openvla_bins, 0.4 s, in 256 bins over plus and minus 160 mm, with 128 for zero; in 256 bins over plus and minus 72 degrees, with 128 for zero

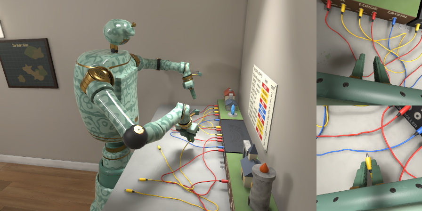R 172 178 1114, 31 71 63, 78 19 -60, 11. L 247 -61 1442, 37 89 26, -21 36 -91, 21. Base. Camera 641, -5 -93 -36

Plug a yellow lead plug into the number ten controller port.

160 135 89 131 182 148 0 128 128 128 128 128 128 49 128 128 128
